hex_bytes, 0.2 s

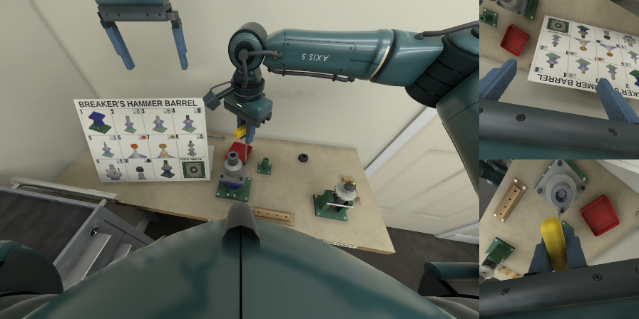R 17 301 335, 0 100 0, -70 0 72, 17. L -182 137 393, 0 100 0, -100 0 0, 110. Base. Head 0 50. Camera 544, 0 77 64, 100 0 0

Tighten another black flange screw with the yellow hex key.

7EF8298037FD8032DAFF3800800800800800800000800800800800800
